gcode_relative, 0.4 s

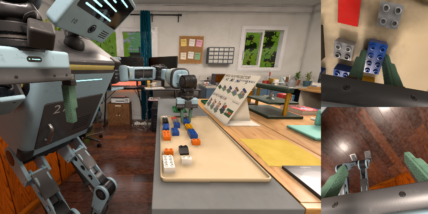R 404 -299 1002, -1 0 -100, 0 -100 0, 110. L 489 355 826, -1 0 -100, 90 43 -1, 30. Base. Camera 689 -438 1097, -39 89 -24, 91 41 1

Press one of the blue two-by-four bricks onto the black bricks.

T2 G91 G1 X-1.3 Y1.8 Z19.5 A0.0 B0.0 C-0.5 S1.2
